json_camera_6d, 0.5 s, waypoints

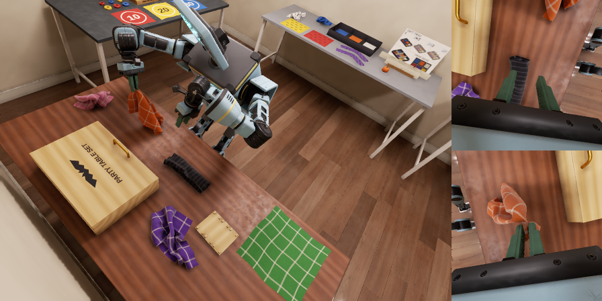R -442 -299 1174, -2 88 47, -58 37 -72, 10. L -192 -123 1068, -44 57 70, 59 -40 70, 36. Base. Camera 1005, 19 -62 -76
{"right": {"position": [-0.442, -0.299, 1.174], "rotation": [0.811, 0.290, -0.508, -0.585, 0.374, -0.720], "gripper": 0.010}, "left": {"position": [-0.192, -0.123, 1.068], "rotation": [-0.676, -0.719, 0.163, 0.593, -0.398, 0.700], "gripper": 0.036}, "base": [0.000, 0.000, 0.000]}

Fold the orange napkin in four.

{"right": {"position": [-0.483, -0.297, 1.228], "rotation": [0.796, 0.285, -0.534, -0.605, 0.415, -0.680], "gripper": 0.006}, "left": {"position": [-0.192, -0.123, 1.068], "rotation": [-0.676, -0.719, 0.163, 0.593, -0.398, 0.700], "gripper": 0.036}, "base": [0.000, 0.000, 0.000]}
